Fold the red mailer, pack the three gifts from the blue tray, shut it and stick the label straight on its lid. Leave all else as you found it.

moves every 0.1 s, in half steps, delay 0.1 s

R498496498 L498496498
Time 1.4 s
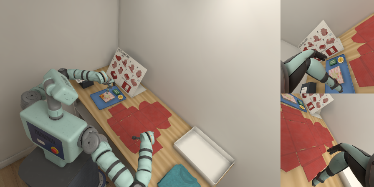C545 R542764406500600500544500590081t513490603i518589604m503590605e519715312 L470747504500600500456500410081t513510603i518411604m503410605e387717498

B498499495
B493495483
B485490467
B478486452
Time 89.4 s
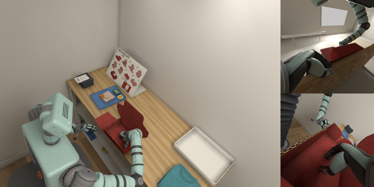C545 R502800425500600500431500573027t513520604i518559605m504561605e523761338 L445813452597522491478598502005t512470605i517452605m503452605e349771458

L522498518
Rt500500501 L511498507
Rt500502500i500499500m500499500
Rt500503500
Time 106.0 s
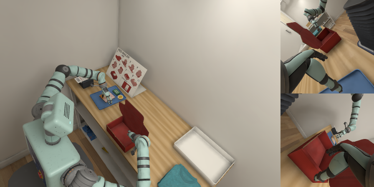C545 R519776412510595528438484576070t513498604i518580606m504581605e528755315 L461777503500600499430501572081t512511603i518413605m503411605e393698485

R531474394500510524500 L493498525
R521470391500510524500
R517468392500508524500e468470409
R514470400500506524500 L500498498
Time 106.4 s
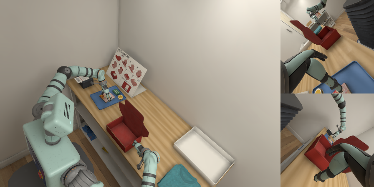C545 R525771389495596529447473580070t513498604i518580606m504581605e524749292 L459777508500600499430501572081t512510603i518412605m503411605e395701485

R511474412500506520500
R508482441499506514500
R505488467499502508500
R503494486
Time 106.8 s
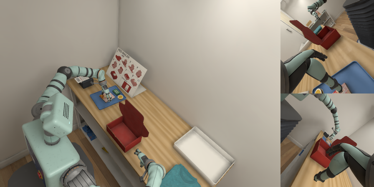C545 R527766373484594530454466582070t513498604i518580606m504581605e518743277 L459777508500600499430500572081t513510603i518412605m503411605e395702485

hold
hold
B501501500
B506507499
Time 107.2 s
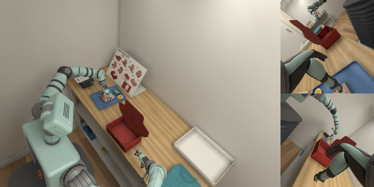C545 R528766372484594530454466582070t513498604i518580606m504581605e517742276 L460777508500600499430500572081t513510603i518412605m503411605e395701485

B515519497
L497502506500500500500 B524530496
B529535496
R497496510 B528533496
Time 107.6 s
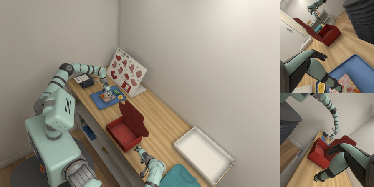C545 R528766383484594530455466582070t513498604i518580606m504581605e517742286 L460776519500600500431500572081t513510603i518412605m503411605e396702495

B521525497
B511513499
hold
hold
